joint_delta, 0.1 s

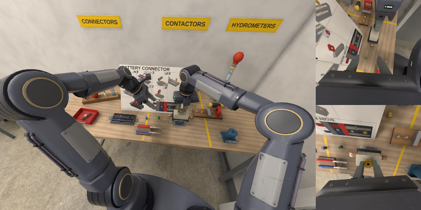R joints -17 52 36 66 -42 87 -151, 497 59 125, 0 0 -100, 43 -90 0, 26. L joints 14 10 4 101 20 59 91, 461 213 154, 24 -56 -79, -92 -39 0, 54. Torso joints 394. Base. Head 21 46. Camera 48 30 609, 65 25 -72, 36 -93 0

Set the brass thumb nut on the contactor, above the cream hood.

R503502498507499493502489 B500500500 E501500
